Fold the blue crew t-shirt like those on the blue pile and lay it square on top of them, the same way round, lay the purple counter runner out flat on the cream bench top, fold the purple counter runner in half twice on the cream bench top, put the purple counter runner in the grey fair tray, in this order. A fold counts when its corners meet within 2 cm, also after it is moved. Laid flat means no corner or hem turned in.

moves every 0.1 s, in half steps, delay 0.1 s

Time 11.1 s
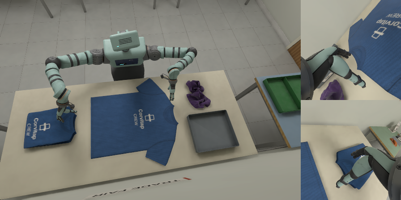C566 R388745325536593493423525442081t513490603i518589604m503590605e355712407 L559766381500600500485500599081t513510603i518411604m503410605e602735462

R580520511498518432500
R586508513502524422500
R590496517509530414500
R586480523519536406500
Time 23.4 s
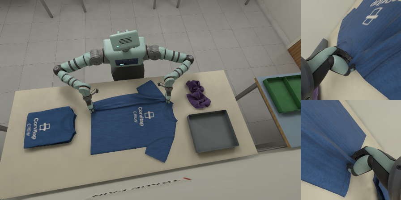C566 R404796358500600500515500401003t514538599i517552603m504555602e339759424 L556796381500600500485500599003t514463599i518448603m503446603e602757461

Rt500500501i500496500m500499501 Lt499500501i500504500m500501501
Rt500502500i500494499m500497500 Lm500502500
Rt499500501i500496499m500498500 Lt499501501i500503500m500502500
Rt500506498i500492497m500496499 Lt500495499i500506499m500504500
Rt500508497i500491497m500496499 Lt500493498i500507498m500504499
Rt502516492i499485495m500493498 Lt502484493i499512496m500507498
Rt502521489i499482493m500491497 Lt502480490i499515494m500508497
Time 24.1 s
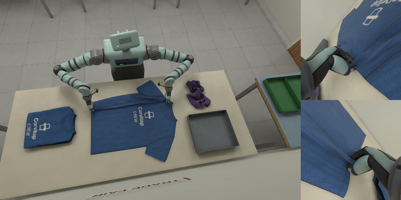C566 R404796358500600500515500401002t514537601i518551604m503552604e339759425 L556796381500600500485500599003t514465602i517450604m503448604e602757461

Rt502522488i499481492 Lt503477487i499518492m501510496
Ri499480491m501491497 Lt503476486i500519491
Rt502523487m501490497 Lt504475486i500520491m500510496
Ri498479490m501490496 Lt504475486
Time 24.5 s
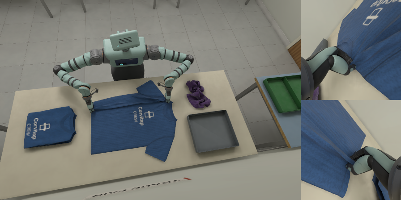C566 R404796358500600500515500401001t514537601i516551604m504551604e339759425 L556796381500600500485500599002t512464601i514450604m504449604e602757461

Rt504524486 Li501521491m500510496
Ri501478490 Lt503474485
R500502502 Li498521490m501511495
hold
hold
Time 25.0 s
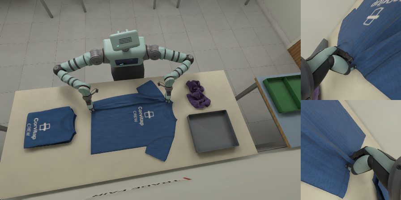C566 R404796358500600500515500401001t515537601i518551605m504550604e339759424 L556796381500600499485500599001t514464602i518450605m503450604e602757461

Rm500490496
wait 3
Rt502525486
R500500500 L500500500
R500494494i498477490 L502494494
R500484486 L504484486
R502472476498500500500t502526485i498477489m499490495 L504470476498500500500i499522489
